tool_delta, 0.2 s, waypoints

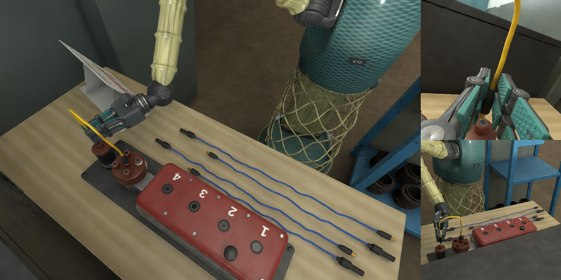R -333 522 403, -79 11 -61, -61 0 79, 15. Camera 1566, 1 81 59, 100 -1 0

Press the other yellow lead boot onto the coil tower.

R499500506500500500493
